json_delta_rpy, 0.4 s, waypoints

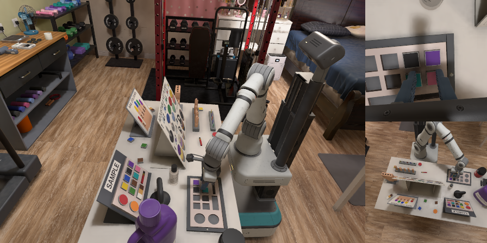R 392 371 834, 11 -10 -99, -8 -99 9, 32. Camera 553 981 1607, -7 -80 -59, -100 5 5

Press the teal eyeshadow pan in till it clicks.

{"arm": {"position": {"x": 0.4, "y": 0.3, "z": -14.6}, "rotation": {"roll": -0.2, "pitch": 0.0, "yaw": 0.0}}}
